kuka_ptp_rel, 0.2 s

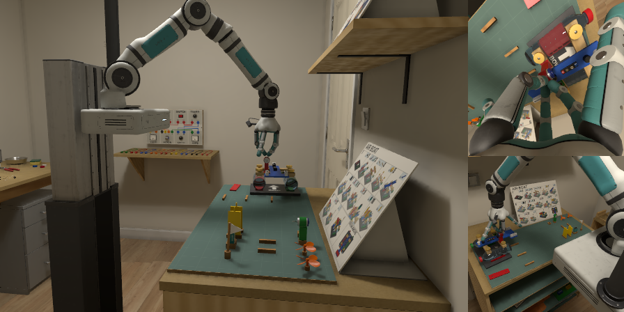R joints -26 41 96 0 43 22, 568 249 1045, 0 0 -100, 100 7 0, 2, tips 0 -7 144, 110 -36 132, 7 8 145, -6 6 145, -109 -36 133. Torso joints 861. Base. Camera 600 -1149 1245, -12 98 -15, 99 12 1

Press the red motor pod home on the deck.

GRIP(2.5)
SET_thumb({thumb_x 0.0, thumb_y 1.1, thumb_z -1.3})
SET_middle({middle_x -0.7, middle_y -1.5, middle_z -1.5})
SET_ring({ring_x 1.4, ring_y -1.3, ring_z -1.7})
